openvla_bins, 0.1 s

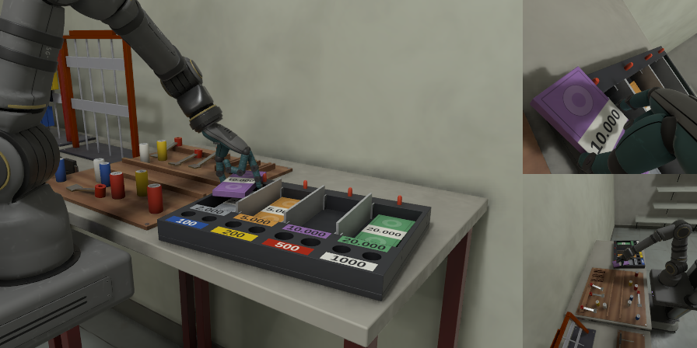R -57 13 929, -8 95 31, 96 16 -24, 29, tips 19 20 106, 18 94 102, 4 30 61. Base. Camera 324, -1 -96 -29

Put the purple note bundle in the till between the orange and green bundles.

128 128 128 128 128 128 44 128 128 128 128 128 128 128 128 128 128 128 128
